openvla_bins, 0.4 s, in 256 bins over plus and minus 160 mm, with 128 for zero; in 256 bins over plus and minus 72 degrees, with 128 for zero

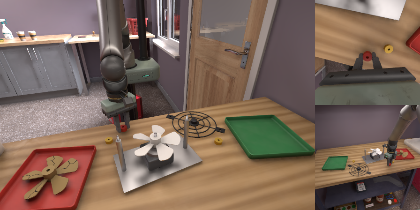R -129 81 630, 3 87 50, -78 33 -53, 26. Base. Camera 1258, -3 -86 -50

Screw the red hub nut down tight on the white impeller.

136 86 91 126 76 98 0 128 128 128
